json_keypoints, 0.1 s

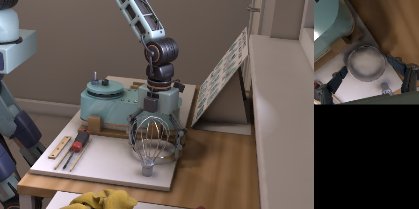R 573 -252 753, 0 1 -100, 92 -38 -1, 132. Base. Camera 685 -1514 1366, -8 93 -35, 99 11 6
{"arm": {"points": [573.4, -253.1, 873.1, 502.9, -222.8, 753.6, 643.3, -281.3, 752.7]}, "base": [0.0, 0.0, 0.000]}

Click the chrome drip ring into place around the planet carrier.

{"arm": {"points": [573.4, -253.1, 873.1, 514.0, -227.4, 753.5, 632.2, -276.6, 752.7]}}
